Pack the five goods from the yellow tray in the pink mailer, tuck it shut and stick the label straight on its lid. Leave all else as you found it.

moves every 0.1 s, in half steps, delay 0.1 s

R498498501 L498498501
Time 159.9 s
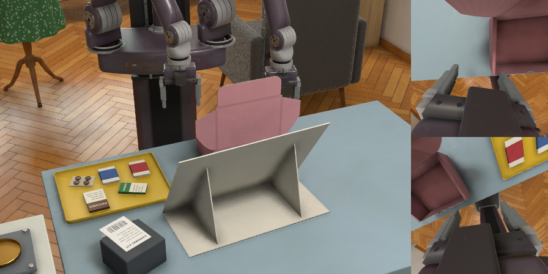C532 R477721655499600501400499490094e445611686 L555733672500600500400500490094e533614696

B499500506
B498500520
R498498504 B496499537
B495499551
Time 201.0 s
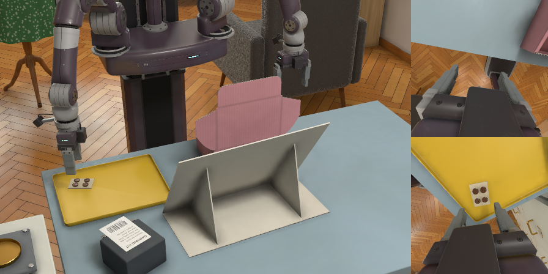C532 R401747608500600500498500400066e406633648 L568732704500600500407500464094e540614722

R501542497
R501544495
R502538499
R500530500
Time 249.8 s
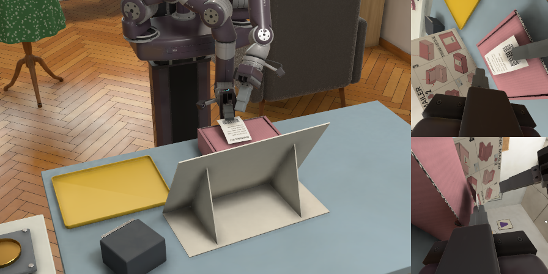C532 R515737654506500400500400500000e505670715 L521723637472579446536561570000e534623709

L493566488499496498500
L494550494
L496532498
L497524499
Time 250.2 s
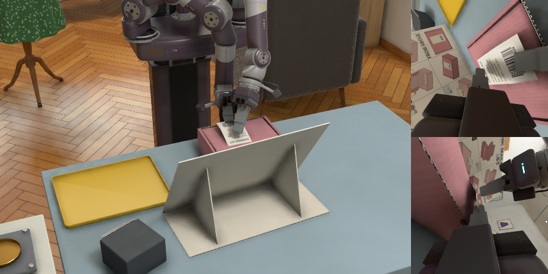C532 R514738654506500400500400500000e505671715 L520737635473579445535561571000e533633703

L498524501
L499522503
L499520503
R498496501 L499514503
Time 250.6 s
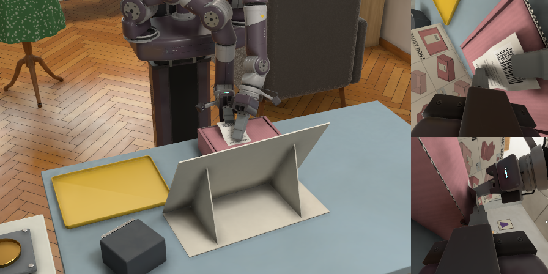C532 R515738654506500400500400500000e505671715 L520741634473579445535561571000e533636701

R499492503500500500513
R499490503
R498492504 L498512504
R483494510
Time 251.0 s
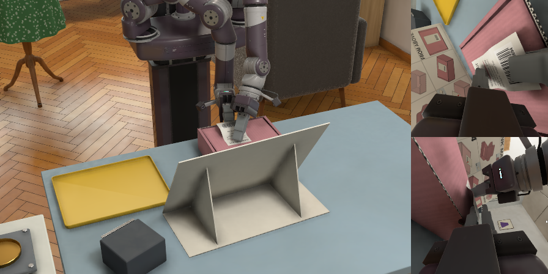C532 R514737655506500400500400500013e505669715 L520742634473578444535562570000e533637701

R464494518
R442486515
R424478504500500500527 L498508504
R413474490 L496492509
